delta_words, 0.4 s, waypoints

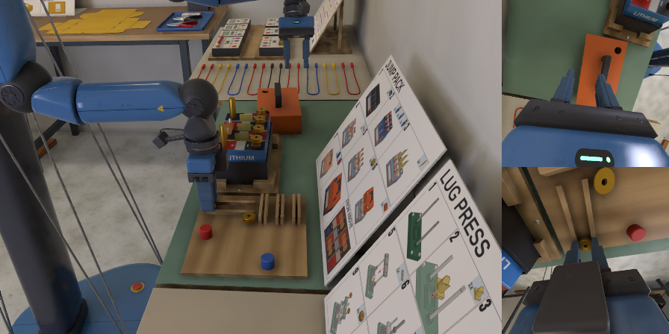R -109 540 786, 0 100 0, -9 0 -100, 24. L 110 410 1247, -1 91 -41, -100 0 3, 40. Base. Camera 570, -2 51 86, 100 4 0

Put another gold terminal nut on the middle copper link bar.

R left 1 up 40 away 22 ccw 20 close 12 L right 0 B500500500
